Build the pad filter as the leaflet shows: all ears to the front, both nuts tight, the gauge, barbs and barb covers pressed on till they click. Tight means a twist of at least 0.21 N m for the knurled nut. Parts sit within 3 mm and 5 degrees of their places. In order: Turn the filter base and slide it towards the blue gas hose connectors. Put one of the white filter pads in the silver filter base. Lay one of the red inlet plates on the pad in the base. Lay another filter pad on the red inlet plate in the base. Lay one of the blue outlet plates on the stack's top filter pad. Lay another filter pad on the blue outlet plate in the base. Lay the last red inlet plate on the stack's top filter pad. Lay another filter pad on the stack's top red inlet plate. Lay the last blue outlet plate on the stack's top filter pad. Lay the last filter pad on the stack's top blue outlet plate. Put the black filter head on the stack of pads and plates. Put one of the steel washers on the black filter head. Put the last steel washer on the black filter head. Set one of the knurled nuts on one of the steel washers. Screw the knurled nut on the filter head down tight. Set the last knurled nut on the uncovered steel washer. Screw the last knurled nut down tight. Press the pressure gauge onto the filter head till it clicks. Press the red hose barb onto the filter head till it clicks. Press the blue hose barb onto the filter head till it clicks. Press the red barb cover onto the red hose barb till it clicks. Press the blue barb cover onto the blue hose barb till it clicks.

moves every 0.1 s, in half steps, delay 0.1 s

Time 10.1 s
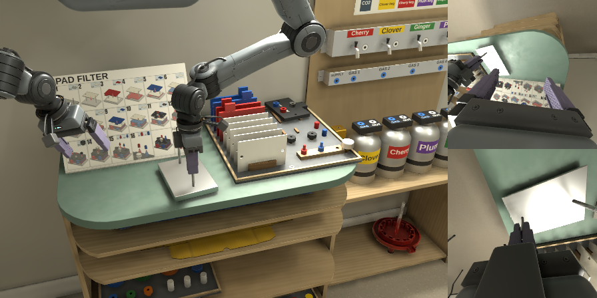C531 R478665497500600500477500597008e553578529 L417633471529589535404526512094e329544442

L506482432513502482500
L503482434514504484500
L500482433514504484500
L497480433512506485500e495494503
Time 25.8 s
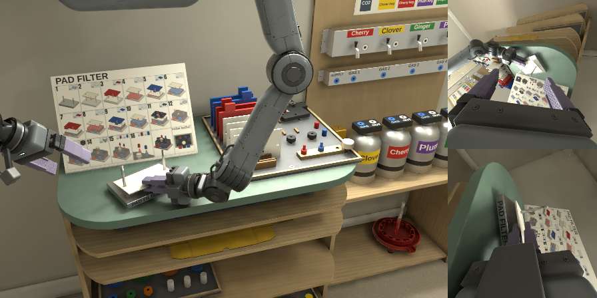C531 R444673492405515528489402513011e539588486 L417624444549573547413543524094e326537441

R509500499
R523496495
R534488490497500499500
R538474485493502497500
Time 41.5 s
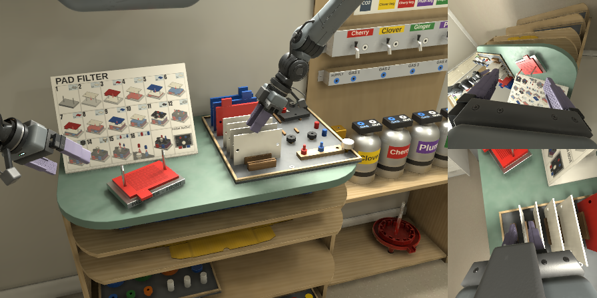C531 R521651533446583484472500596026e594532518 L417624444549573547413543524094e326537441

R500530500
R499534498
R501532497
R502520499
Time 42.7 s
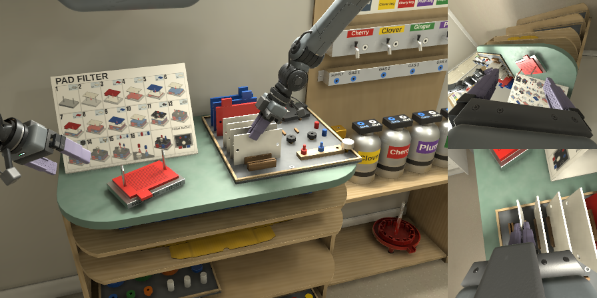C531 R521658533446583484472500596005e592538518 L417624444549573547413543524094e326537441

hold
hold
R499488498
R500468496501498502500
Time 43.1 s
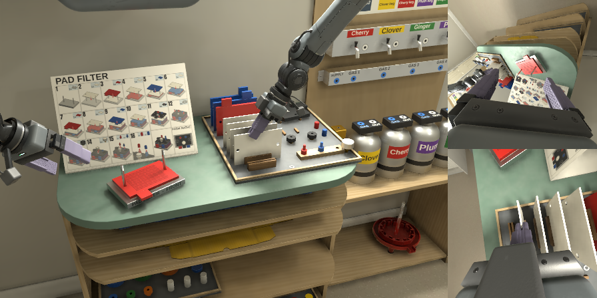C531 R521658533447583485473500596002e592537518 L417625444549573547413543524094e326537441

R504438491509500504500
R506418484518500505500
R508416479526500507500
R505426475531500511500
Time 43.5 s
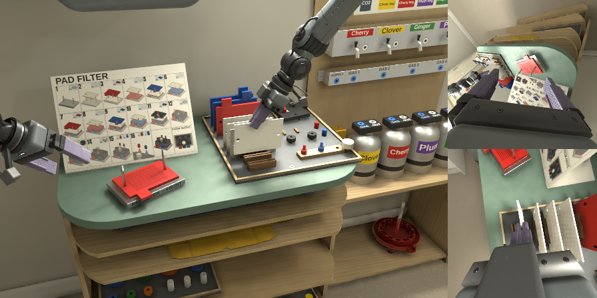C531 R521648531445583489472495596002e596525515 L417624444549573547413543524094e326537441

R506442472535500513500
R505454475536500512500
R498466475536500512500
R490478473535498513500
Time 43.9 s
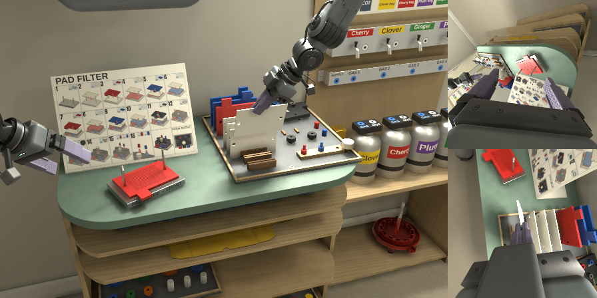C531 R523632525438578511473467590002e599509512 L417624444549573547413543524094e326537441

R470492472533496515500
R448504471533494515500
R426514469531492516500
R415522467531490516500
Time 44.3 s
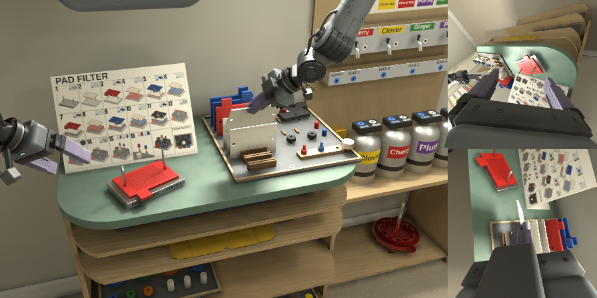C531 R516630519430566527475442578002e599516510 L417624444549573547413543524094e326537441

R409524468531488516500e476606485
R411524469530488517500
R411522472530488517500
R411524464529488515500
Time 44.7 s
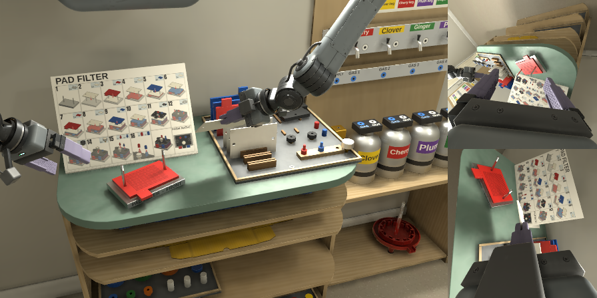C531 R497635513420549535478423559002e594539506 L417624444549573547413543524094e326537441

R412524466530490514500
R412524466531490516500
R412522466530488517500
R412524466529488515500
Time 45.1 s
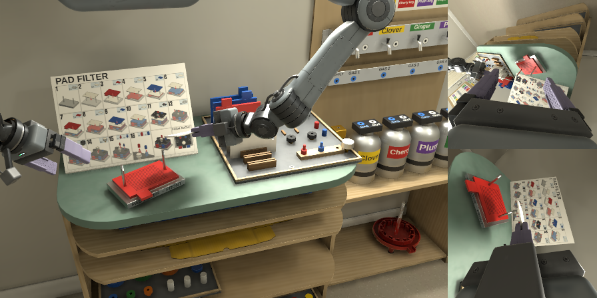C531 R477640505413531537484409538002e582559500 L417624444549573547413543524094e326537441

R412530466529488515500
R413536463529488515500
R416544466527490513500
R426548469524490511500
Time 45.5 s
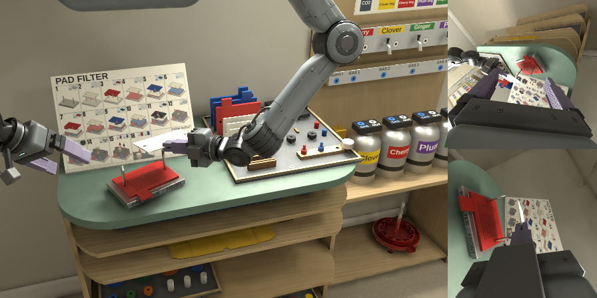C531 R457646498407512534493401515002e565576495 L417624444549573547413543524094e326537441

R446538478517492508500
R468526487510496505500
R487514494
hold
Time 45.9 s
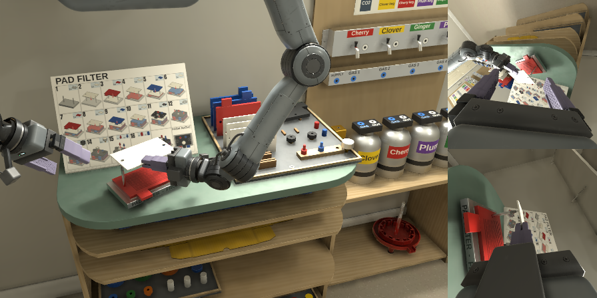C531 R445654493405500530500400501002e548585489 L417624444549573547413543524094e326537441

hold
hold
hold
hold
hold
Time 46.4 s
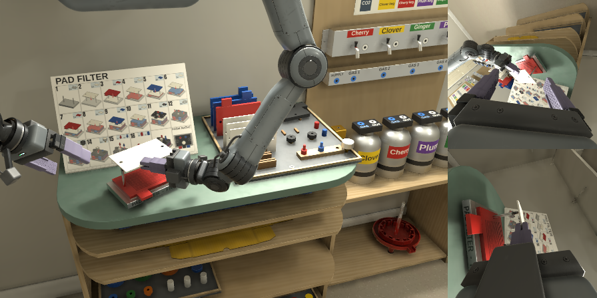C531 R444655492404500530500400501002e547586489 L417624444549573547413543524094e326537441

R502504499501500502500
R501508497
R499512498
R498516501
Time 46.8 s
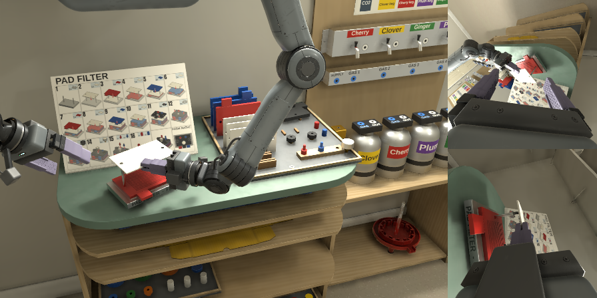C531 R445656492404499530501400500002e546586488 L417624444549573547413543524094e326537441

R498520501
R500524500
R500526500498502497500
R500528500494502494500
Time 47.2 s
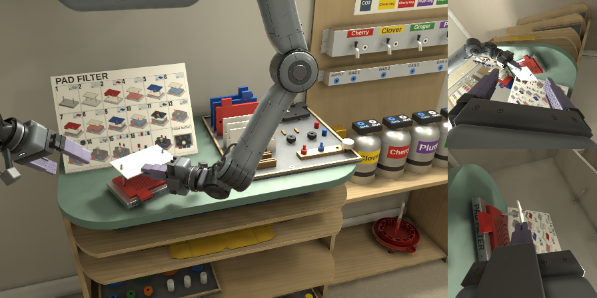C531 R444661492405500530501400500002e542587486 L417624444549573547413543524094e326537441

R500534500488500489500
R500538500483500485500
R500530500485500488500
R500520500490498492500
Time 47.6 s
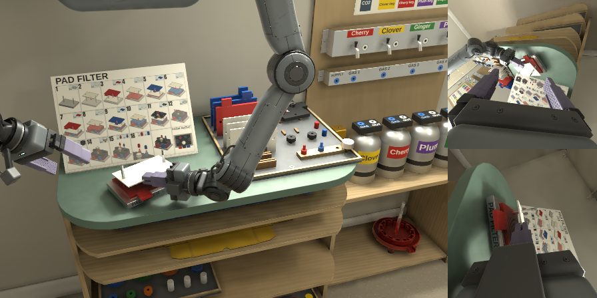C531 R444668492405510530492401510002e540588486 L417624444549573547413543524094e326537441

R500510500
R500502500499500498500
hold
hold
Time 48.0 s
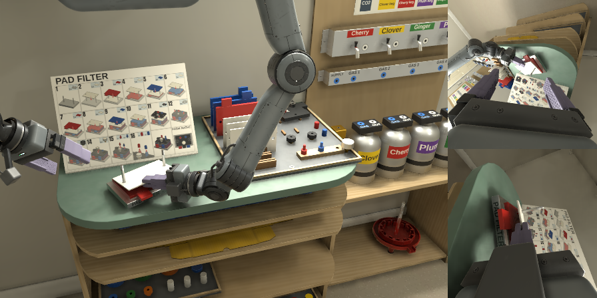C531 R444670492405514529490401513002e540588487 L417624444549573547413543524094e326537441

R500500500500500500510
R500500500500500500509
hold
hold
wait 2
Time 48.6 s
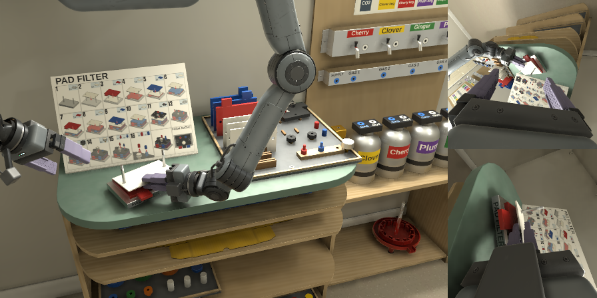C531 R444670492405514529489401513011e540588487 L417624444549573547413543524094e326537441

R503500501
R514498496
R528494492
R536484486496500498500
R538472485491502496500
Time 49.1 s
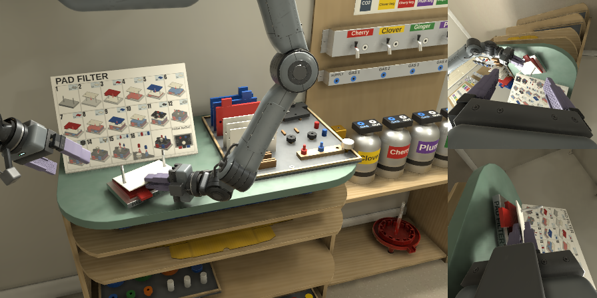C531 R447669492405514529490401513011e543587486 L417624444549573547413543524094e326537441

R532452491483506492500e574468524
R527436502475506487519
R532442532471508485500
R542456559469508484500
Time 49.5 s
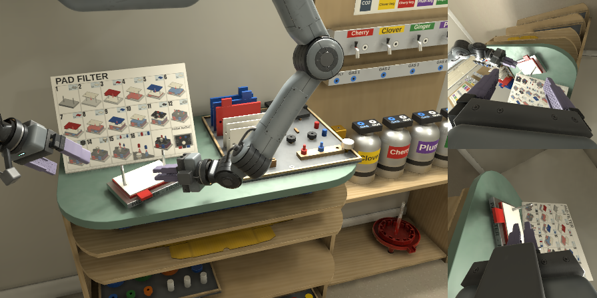C531 R454660490408524530484405526011e559580491 L417624444549573547413543524094e326537441

R544468576470508486500
R547476584471506485500
R548480586471506485500
R549478588470508486500
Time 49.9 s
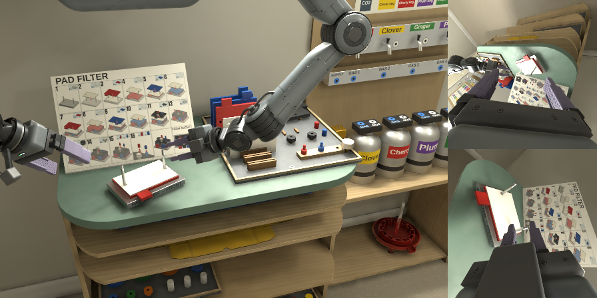C531 R464652505413542528475416548030e575568502 L417624444549573547413543524094e326537441

R549478588470508486500
R548480586471508485500
R549480585471506485500
R549478585470506483500
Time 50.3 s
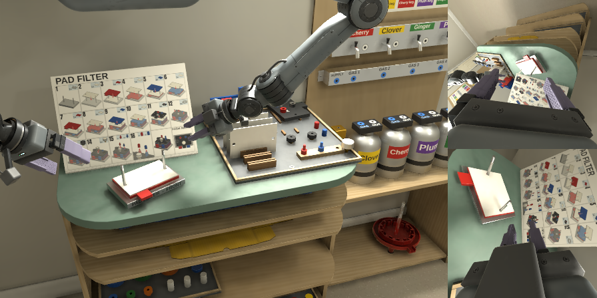C531 R474648522419555522470430565030e585555512 L417624444549573547413543524094e326537441

R550478586470508483500
R549478585470508486500
R549478585470506486500
R549480585471506485500
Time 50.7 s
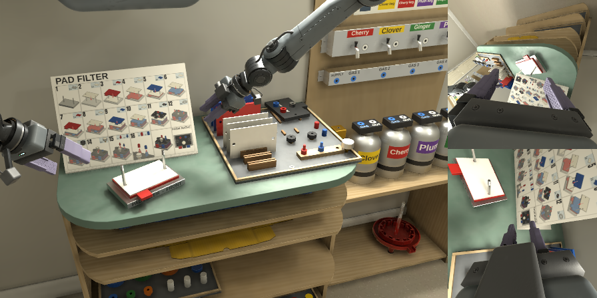C531 R486643543429569511468453582030e590543520 L417624444549573547413543524094e326537441

R550484586473506484500
R550490586474506486500
R550498586476506489500e485496543
R550504586479506490500
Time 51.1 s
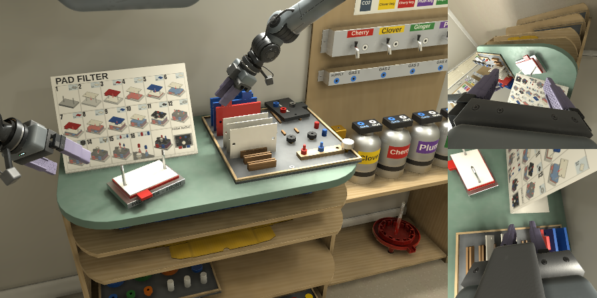C531 R498639562437578500468475591030e590538527 L417624444549573547413543524094e326537441

R550510586482504490500
R551516584482502490500
R550518582485502491500
R546516580487504491500
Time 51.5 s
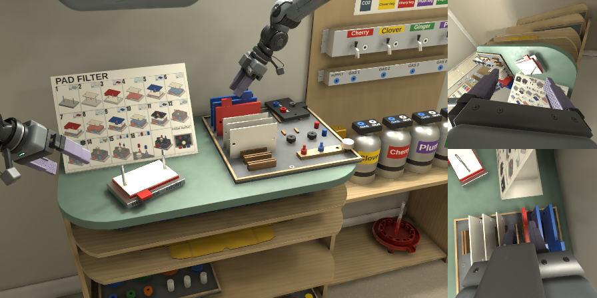C531 R510641580443581490470491595030e584540538 L417624444549573547413543524094e326537441

R535512558490502495500
R521508536493502497500
R510506515
hold
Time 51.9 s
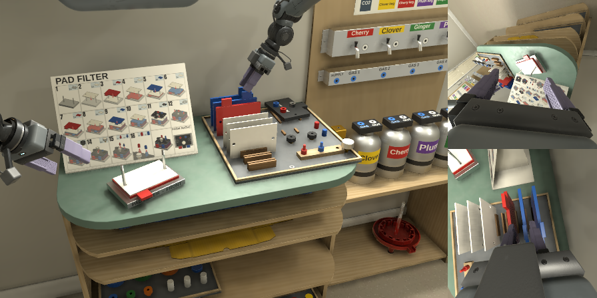C531 R517643594446582484472500596030e576543547 L417624444549573548413543524094e326537441

hold
R501500502
hold
R500500500
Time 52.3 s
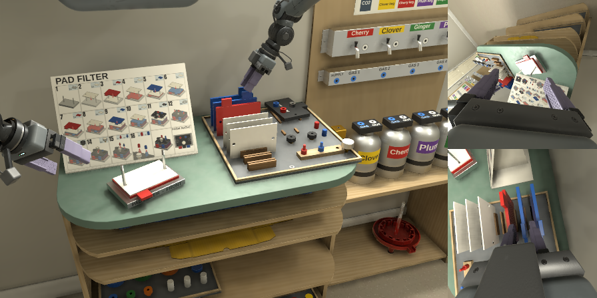C531 R518644594446583484472500596030e576543547 L417624444549573547413543524094e326537441

hold
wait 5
R500514500
R500530500
R500534500
